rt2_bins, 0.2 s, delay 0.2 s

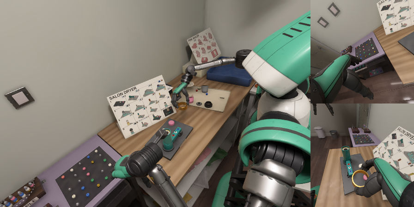R 513 -119 175, -36 34 -87, 70 71 -1, 54, tips 15 11 124, 24 80 125, 6 80 125, -10 43 56, -22 41 51. L 445 429 278, 0 0 -100, -100 0 0, 96, tips 15 12 123, 21 -106 124, 4 -106 125, -13 -107 122, -28 -104 102. Base. Camera 164 602 799, 49 -64 -59, -84 -52 -15

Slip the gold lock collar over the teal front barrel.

0 128 167 135 127 129 147 151 128 128 128 128 128 128 128 128 128 128 128 128 128 128 128 128 128 128 128 128 128 0 128 128 128 128 128 128 128 128 128 128 128 128 128 128 128 128 128 128
